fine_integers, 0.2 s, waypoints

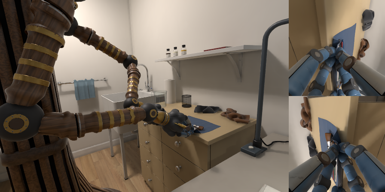R 544 -270 173, 87 0 -50, -35 71 -62, 0, tips 0 -6 182, 13 3 182, 2 12 181, -12 1 184. L 547 -99 171, 87 -3 -50, 38 69 61, 2, tips 0 9 183, 12 -2 182, 3 -13 180, -9 -2 183. Base. Camera 0 -781 494, 48 86 -18, 86 -50 -7
54369,-27032,17261,-8113,19654,-4765,0,0,-581,18185,1315,272,18244,187,1182,18104,-1171,98,18441,54677,-9900,17075,8520,19466,4475,178,0,872,18304,1172,-155,18157,291,-1266,17952,-895,-182,18309,0,0,0

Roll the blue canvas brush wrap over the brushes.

54477,-27002,16599,-8110,19715,-4684,0,0,947,17404,-986,47,16882,-35,-811,16913,1438,42,17050,54801,-9783,16558,8540,19509,4470,0,0,-1034,17353,-973,11,16871,1,418,16957,1433,-17,17066,18,-8,0
